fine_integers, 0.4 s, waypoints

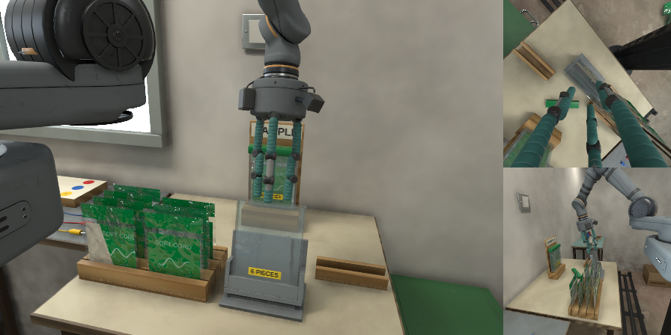R 425 -267 996, -25 0 -97, -97 2 25, 50. Camera -135 -344 1233, 93 19 -32, 21 -98 2
42493,-26701,99636,20660,-21056,-2659,4969

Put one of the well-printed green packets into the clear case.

40062,-19095,101805,21198,-21589,-1761,2891
